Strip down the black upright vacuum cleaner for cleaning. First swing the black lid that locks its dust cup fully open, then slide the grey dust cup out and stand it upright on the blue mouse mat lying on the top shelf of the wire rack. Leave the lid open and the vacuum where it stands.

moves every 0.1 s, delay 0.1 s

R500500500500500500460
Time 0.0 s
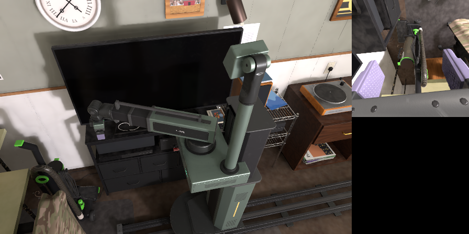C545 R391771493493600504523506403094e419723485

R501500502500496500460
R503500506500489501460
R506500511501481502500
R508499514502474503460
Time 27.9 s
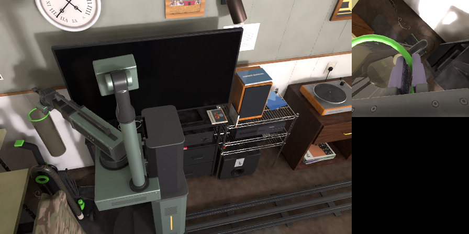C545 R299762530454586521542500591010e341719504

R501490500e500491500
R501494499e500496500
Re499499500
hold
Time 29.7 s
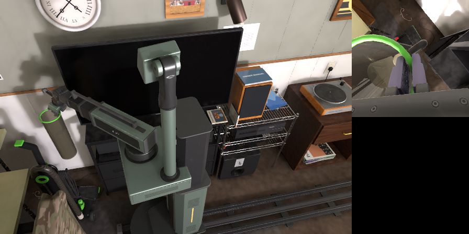C545 R325759519452586515530500595010e370716499

B433509533
B433510533
B434512533
B436514532
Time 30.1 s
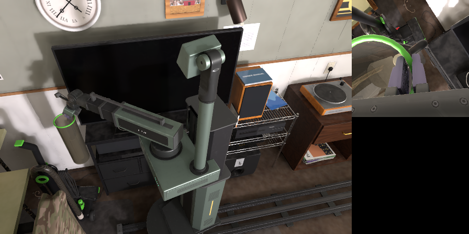C545 R348759510450586510521500598010e395716494

B438514531
B443514529
B449515527
B455515524
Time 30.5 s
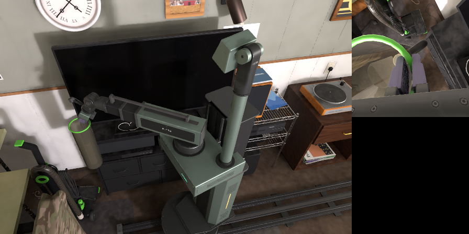C545 R369759500450586506512500599010e417716489

B461513520
B469510516
B477508512
B485506508
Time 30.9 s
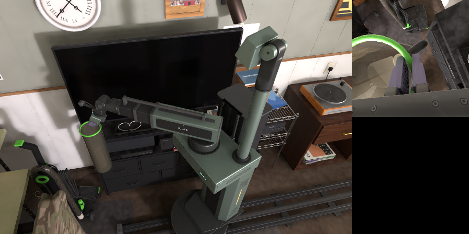C545 R382758495449586503506500600010e431716486

B493503504
B497501501
B496502499
B491504499
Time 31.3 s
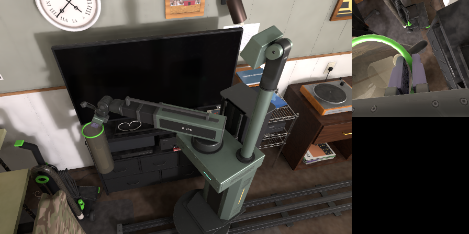C545 R384759495449586503506500600010e433716486

B485505500
B481507501
B477510500
B473511500
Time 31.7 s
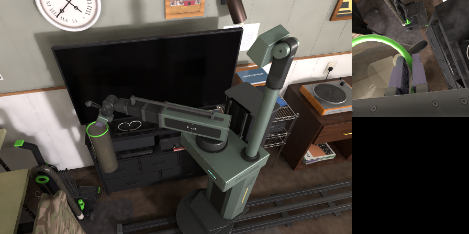C545 R393759496449586503506500600010e442716488

B469512500
B466514500
B462515500
B458516500
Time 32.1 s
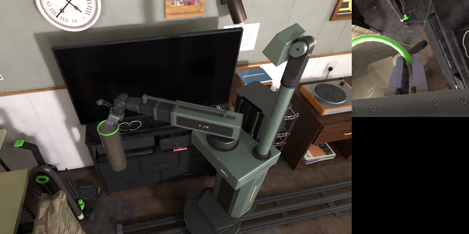C545 R409759499449586503506500600010e457716491

B455518500
B452520500
B449520500
B447521500
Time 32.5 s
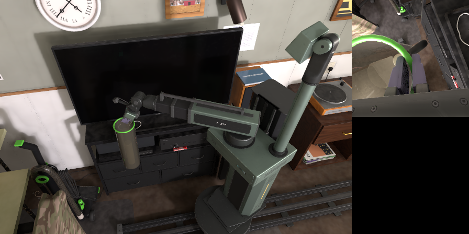C545 R431759504449586503506500600010e480716496

B444523500
B441523500
B439524500
B437525500
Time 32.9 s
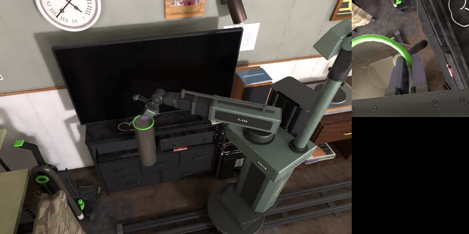C545 R458759510449586503506500600010e507716502

B435526501
B434527501
B433527500
B433527500
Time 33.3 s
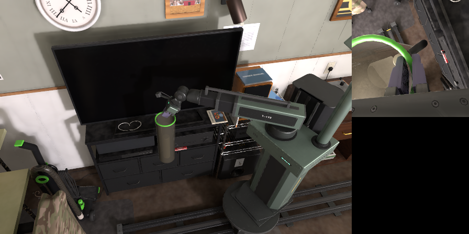C545 R489759516449586503506500600010e538716508

B432527500
B432527500
B432527500
B432527500
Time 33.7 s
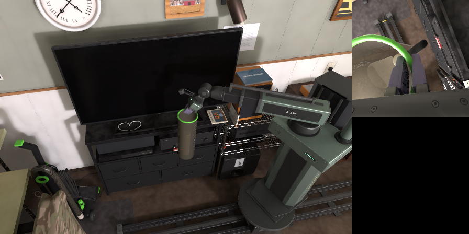C545 R521759523449586503506500600010e570716515

B432527500
B433527500
B434527500
B436526500
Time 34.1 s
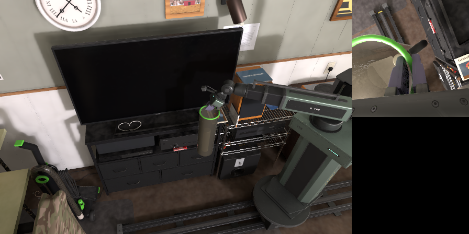C545 R553759530449586503506500600010e601716521

B438525500
B439524500
B441523500
B444523500
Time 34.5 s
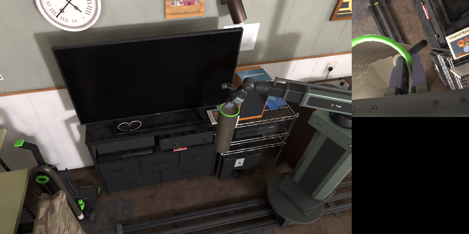C545 R581758536449586502506500600010e630716527

B446522500
B449520500
B452519500
B455518500
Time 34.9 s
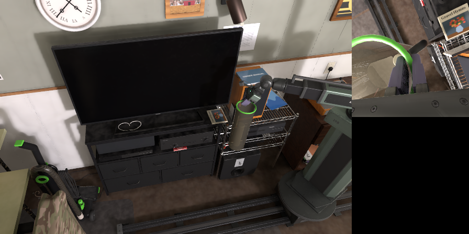C545 R605759541449586503505500600010e654716532

B459517500
B462515500
B466513500
B470512500
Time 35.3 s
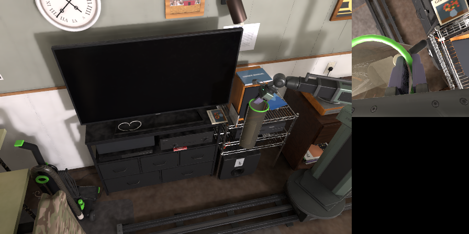C545 R623759545449586502506500600010e672716536

B474511500
B478509501
B482507500
B486505500
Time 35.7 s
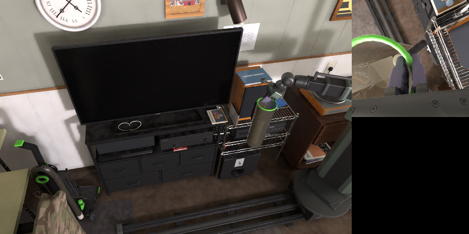C545 R634758547449586502505500600010e683716538

B490504500
hold
hold
hold
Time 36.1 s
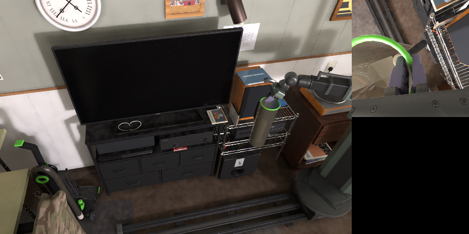C545 R637759547449586502505500600010e685716539

hold
hold
R510499507499502500500
R522499515499504500500
